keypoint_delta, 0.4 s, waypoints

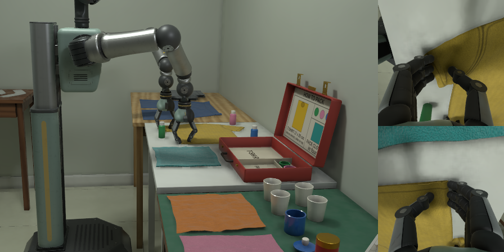R -9 514 1864, 1 100 1, -99 1 -13, 26, tips 0 -24 145, 23 21 147, 0 20 147, -23 20 147. L -106 514 2099, 1 100 0, 99 -1 15, 28, tips 0 23 145, 23 -22 146, 0 -22 146, -23 -21 147. Base. Camera 1312, 1 24 97, 100 -3 0

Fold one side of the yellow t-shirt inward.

R504503500486500499512499502t500506501i500492500m500491500r500491500 L505503500490499499510499502t500494501i500506501m500504501r500508500
